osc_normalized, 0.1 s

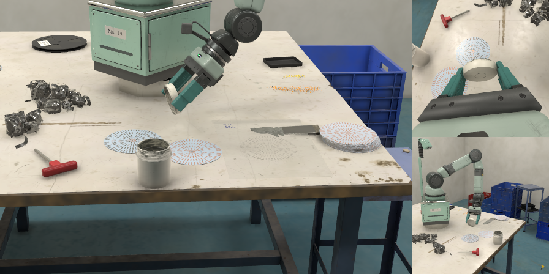R 256 -199 83, -37 -61 -70, -85 52 0, 70. Camera 1159 -1198 578, -58 71 -40, 77 64 2

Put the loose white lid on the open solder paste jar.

[0.065, -0.081, 0.056, 0.096, -0.055, -0.001, -0.27]
